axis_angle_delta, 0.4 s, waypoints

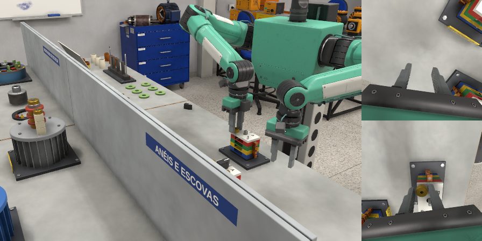R 562 108 108, 0 1 -100, -100 3 0, 30. L 628 343 104, 0 0 -100, 13 -99 0, 44. Base. Camera 1447 794 622, -61 -68 -40, -74 67 1

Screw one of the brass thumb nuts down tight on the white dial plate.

right position: 0.0 0.0 0.0; rotation: 0.00 0.01 1.00 17.5
left position: 0.0 0.0 0.0
base: 0.0 0.0 0.0
